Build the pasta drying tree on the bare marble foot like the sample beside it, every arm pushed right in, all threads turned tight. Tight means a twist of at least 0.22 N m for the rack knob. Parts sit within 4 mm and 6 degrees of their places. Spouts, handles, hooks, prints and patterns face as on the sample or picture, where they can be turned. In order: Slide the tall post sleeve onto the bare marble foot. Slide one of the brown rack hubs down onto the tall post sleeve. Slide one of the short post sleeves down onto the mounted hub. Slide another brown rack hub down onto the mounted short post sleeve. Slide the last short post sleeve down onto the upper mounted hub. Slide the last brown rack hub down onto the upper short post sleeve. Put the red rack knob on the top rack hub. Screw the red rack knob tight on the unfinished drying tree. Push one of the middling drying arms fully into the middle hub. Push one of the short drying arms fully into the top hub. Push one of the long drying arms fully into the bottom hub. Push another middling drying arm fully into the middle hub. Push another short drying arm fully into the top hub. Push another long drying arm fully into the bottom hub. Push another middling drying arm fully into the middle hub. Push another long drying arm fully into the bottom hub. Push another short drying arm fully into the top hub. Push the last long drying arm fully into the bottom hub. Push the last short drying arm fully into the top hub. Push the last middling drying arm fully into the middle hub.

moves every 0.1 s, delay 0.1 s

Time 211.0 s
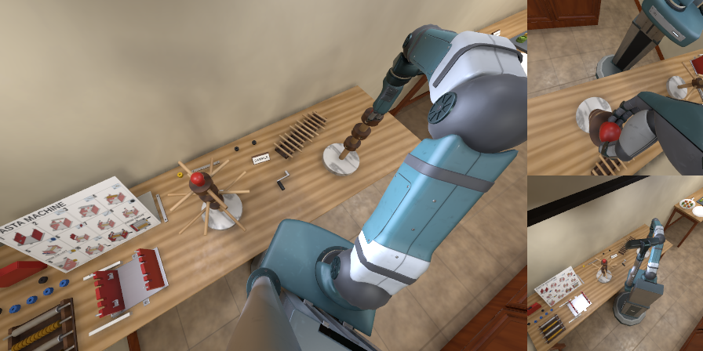C565 R606626378535580549453560435035t515521624i524570625m506572625e568546292

R497501503500532500500t501506499m500496499
R497501504500539500500t501507499
R498501505500542500500t501506499
R499501505500543500500t501507499i499498500
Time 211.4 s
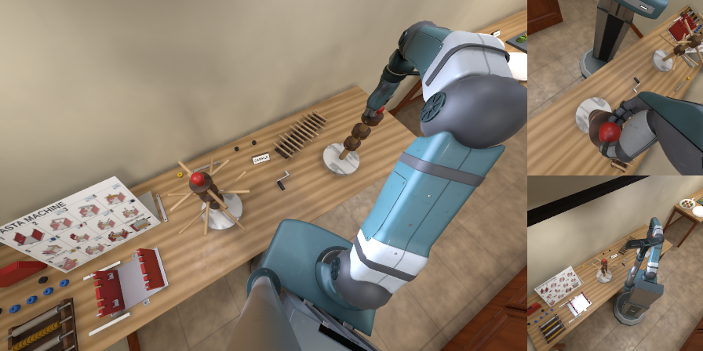C565 R605626378552580530431560460034t515522624i524569625m507572625e567548295

R500501506500544500500t501508499m500496499
R501501506501544500500t502509499i499497500m500495499
R502501506501545500500
R503501505500545500500m499495499
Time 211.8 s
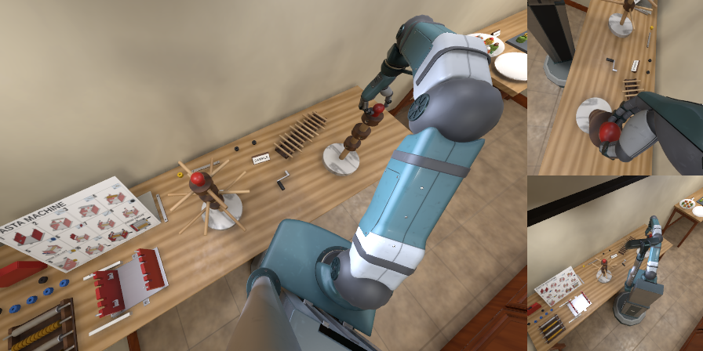C565 R605626379559580491421560511034t515522624i524569625m507572625e569553301

R504501505500545500500
R505501504500546500500
R506501504501547500500
R506501503501547500500
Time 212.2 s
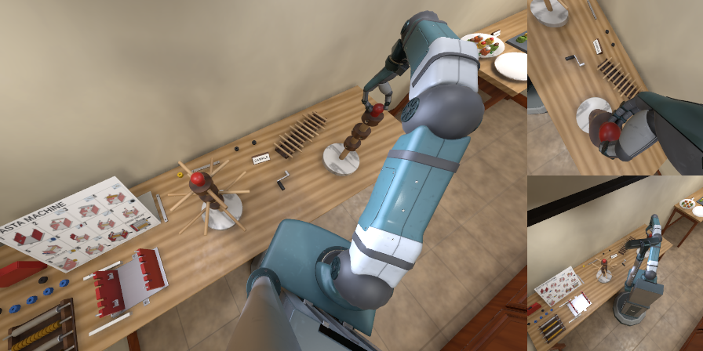C565 R605626379536580451452561563034t516522624i523569625m506572625e573561306

R507501501500547500500
R507501500500547500500
R507501499500547500500
R507501498500547500500
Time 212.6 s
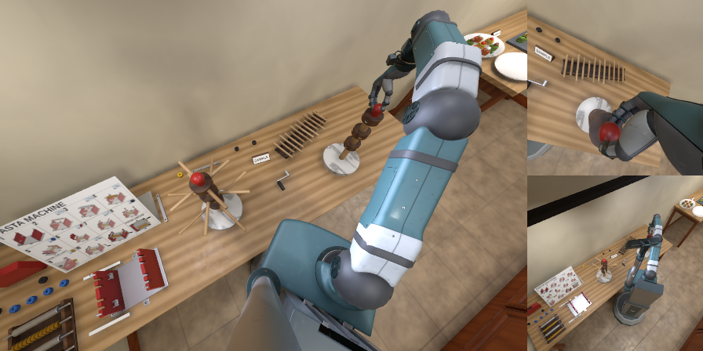C565 R606626380501580440499560580034t516522624i523569625m506571625e576562306

R506501497500547500500
R506501496500547500500
R505501495500546500500
R504501494500546500500
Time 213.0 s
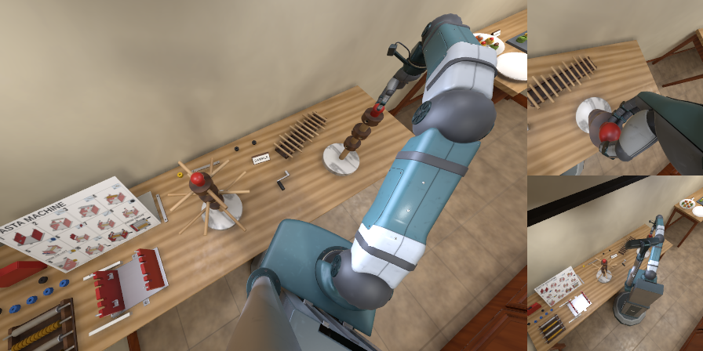C565 R607626380461580454551560561034t515522624i524569625m506571625e578560303

R503501494500546500500
R502501494500546500500
R501501494500545500500
R500502495499543500500t503512498i500495499m500496500
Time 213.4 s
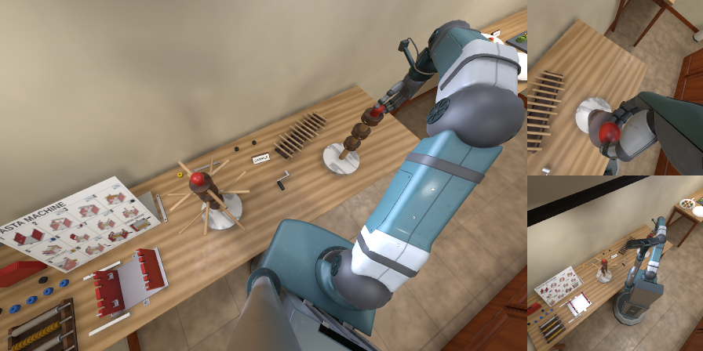C565 R607626379441580490579560514033t514522624i523569625m506570625e577554298

R499501496499537500500
R499502497499528500500
R499502499500515500500t505512498m500495499
R499502500500505500500t504509498i499497499m500497499
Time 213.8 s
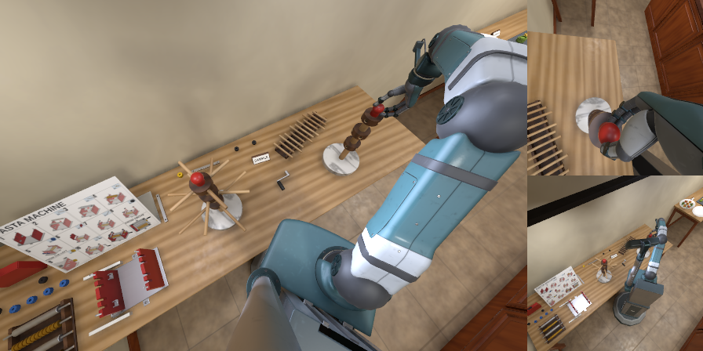C565 R608626378444580522574560471033t512522624i524568625m506570625e575549294

Rt502503500i500499500m500499500
Rt500499500i500501500m500501500
Rt500497500i500504500m500504500
Rt500496500i500506500m500506500
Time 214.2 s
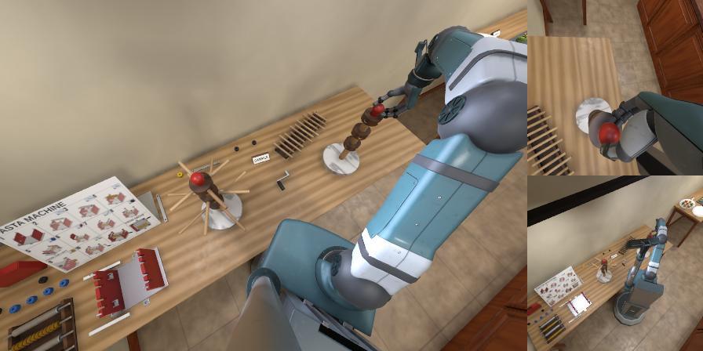C565 R607626378445580525573560467035t512520625i524568625m506570625e574549293

Rt502493500i500511500m500509500
Rt503494500
Rt502497500m500504500
Rt501500500i500502500
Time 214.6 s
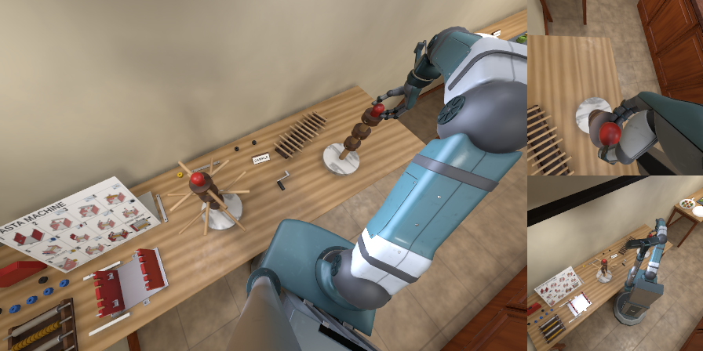C565 R607626378445580525573560467051t514513624i524579625m506579625e574549293

hold
Rt501501500
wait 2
R500498501500492500500
R500497502500482500500
R501498503500474500500
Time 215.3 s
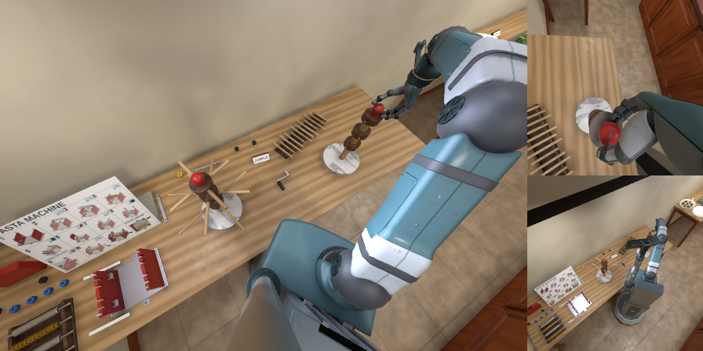C565 R607626378443580520575560474051t515514624i524579625m506580625e575549294

R501500504500470500500
R500502504500472500500
R500503503500479500500
R500502501500488500500
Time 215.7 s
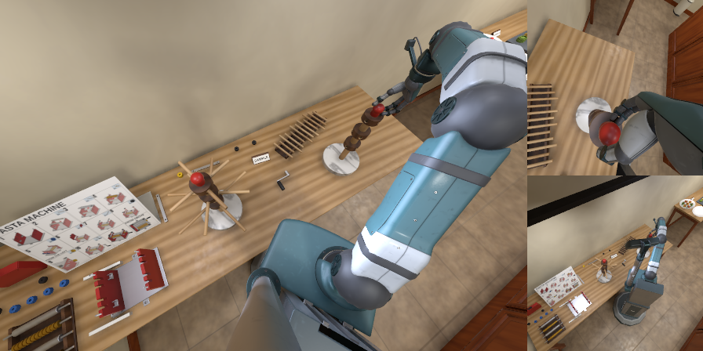C565 R607626379440580498580560503051t515514624i524580625m506580625e576552297

hold
hold
R500500500i499500501
Rt500506500i499494501m500494500
R500501500t500512500i500488500m500488500
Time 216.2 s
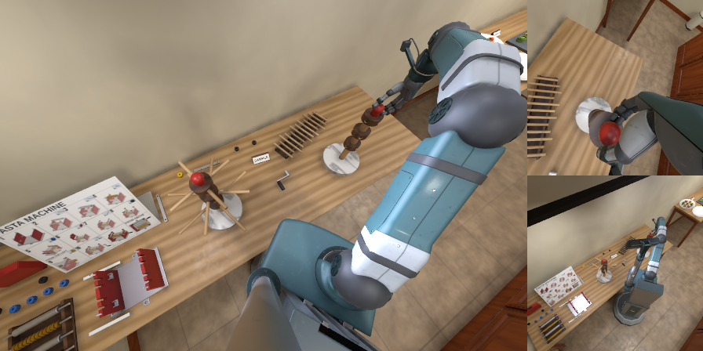C565 R607626379440580491579560512051t515514624i524579625m506580625e577554298

R500502499t500512500i500487500m500488500
R500502499t500507500i500494500m500490500
Rt500501499i500499499m500499499
Rt501516496i499494498m500493497
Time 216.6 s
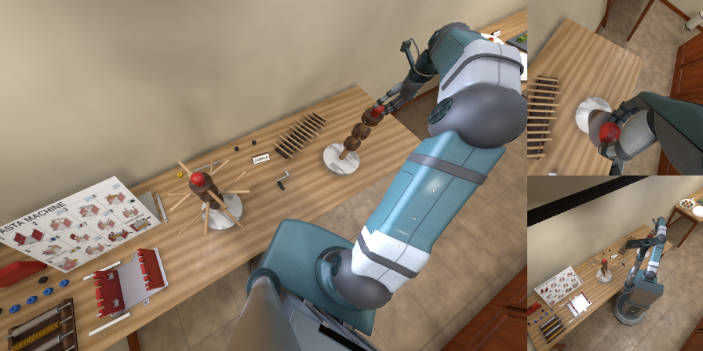C565 R607627379440580491579560512036t515520625i524569626m506571626e577553298

Rt502531490i498487496m499487494
Rt503541485i498482495m499482493
R499502500t503539486
Ri498482495m500481493
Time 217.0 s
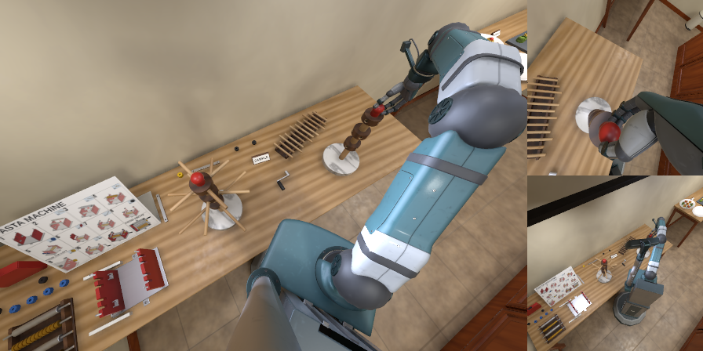C565 R607627379441580491579560512033t516521624i524568625m506571625e577553298

Rt503539485
hold
Ri497483494
R499503500499501500500
R499503500499505500500
R499502499500510500500
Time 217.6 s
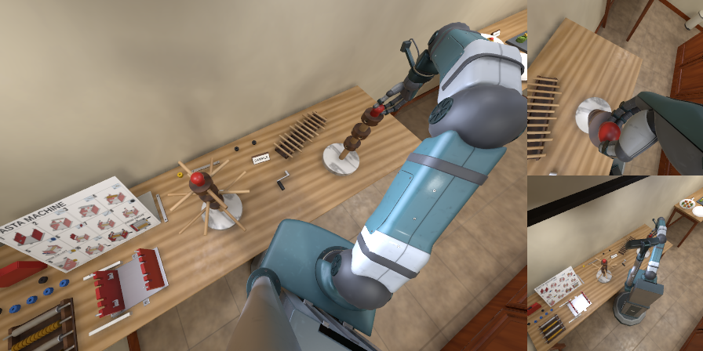C565 R607626379440580492579560511033t516521624i524568625m506570625e577553297

R498502499500513500500
R498502499499513500500
R498502499499513501500
R498502499499514500500
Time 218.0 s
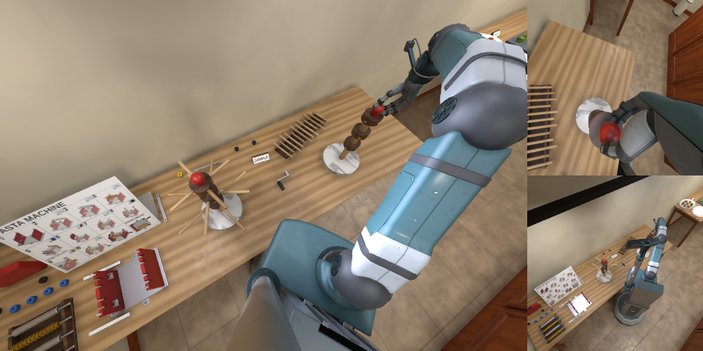C565 R607626379440580503580560498032t513522624i524567625m506571625e576552296

R497502499499514500500
R497502499499513501500t510538485m499480492
R498502499499513501500
R498502499499513500500
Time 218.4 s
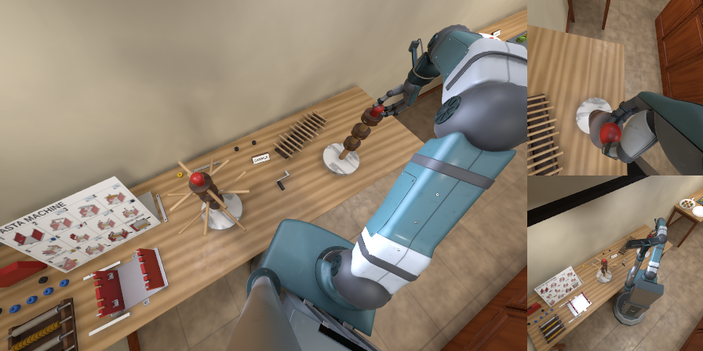C565 R607626379442580516577560480032t510522624i524566625m507571625e575550294

R498502500499509500500
Rt512538485i497484495
hold
hold
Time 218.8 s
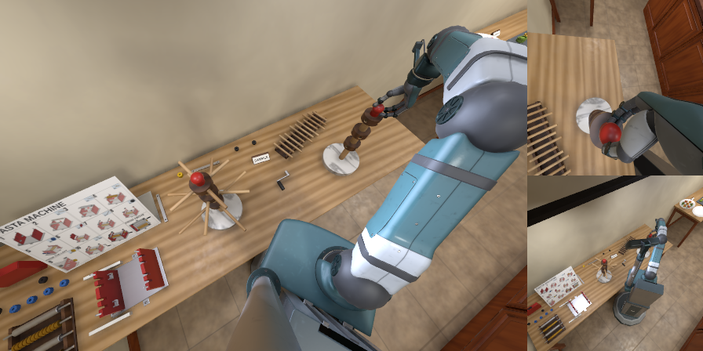C565 R607626379444580521575560473032t510522624i524566625m507571625e575549294

R500500501500500500500
hold
Rt513538485
hold
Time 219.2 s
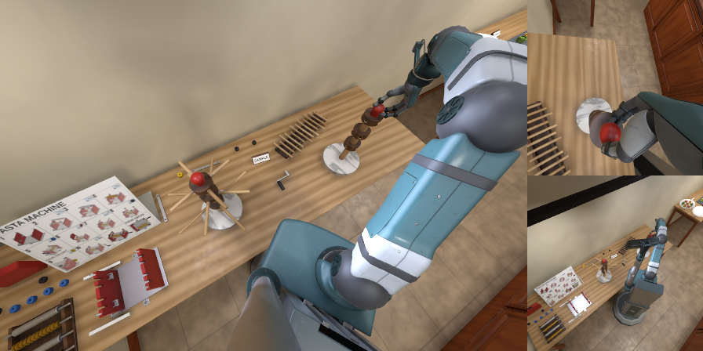C565 R607626378444580521575560473032t511523624i524567625m506571625e575549294

R500500500500500500500
hold
hold
hold
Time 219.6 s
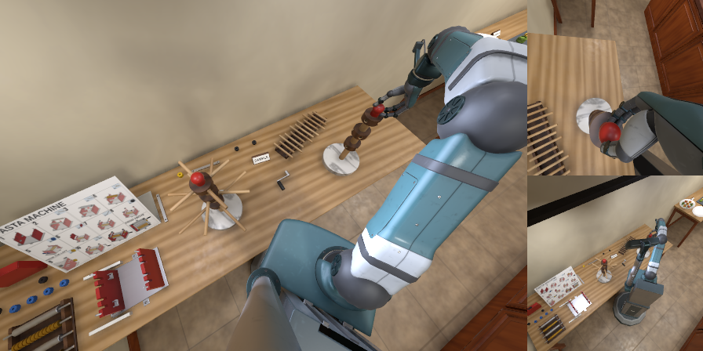C565 R607626378444580521576560474032t513523624i524567625m506571625e575549293

Rt509528491i498488496m499486495
Rt503508499i499496499m500496499
Rt500499500i500501500m500501500
Rt500497500i500504500m500504500
Rt500494499i500506500m500506500
Rt502491500i500511500m500509500
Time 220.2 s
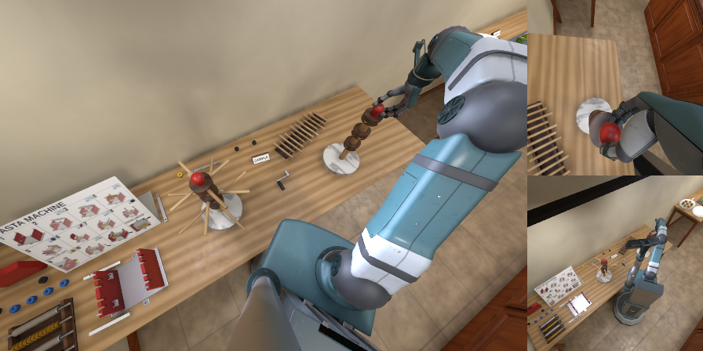C565 R607626378444580521575560473035t513520624i525569625m506572625e575549293

Rt502494500i500508500m500505500
R500500500t502498500m500502500
Rt501501500i499501500
Rt500502500
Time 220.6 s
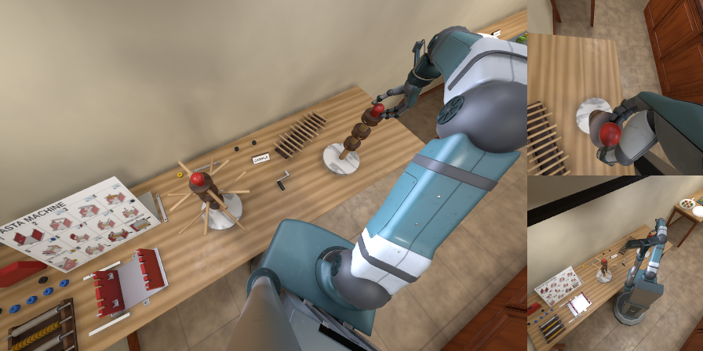C565 R607626378444580521575560473050t515514624i524578625m506579625e575549293

hold
R499500500
R498499501499501501500
hold
R500500500
R500500499500500500500
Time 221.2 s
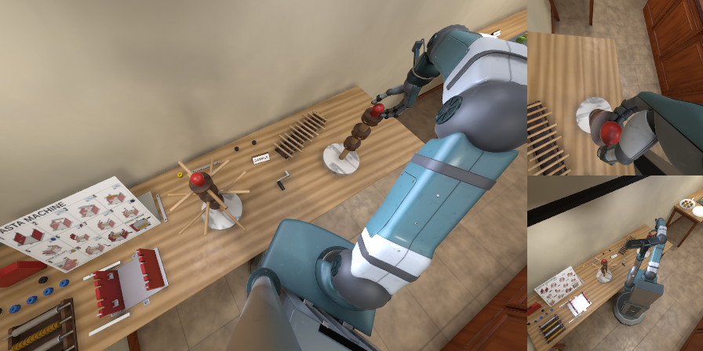C565 R607626379444580521575560472049t515515624i524578625m506579625e575549294

R500500500
R500500500t500507500i500493500m500493500
R501502499t500512500i500488500m500488500
R501503498m500488500
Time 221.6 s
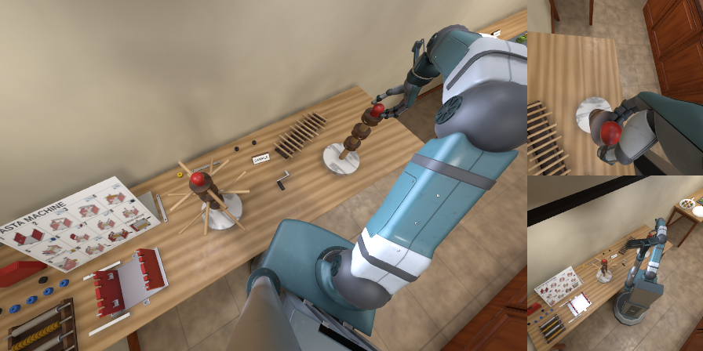C565 R607626379444580521575560472047t515516624i524577625m506578625e575549294

R501502498t500503500i500497500m500499500
Rt501506498i500501499m500498498
R499502499t500509498
Rt500513498i500497500m500494499
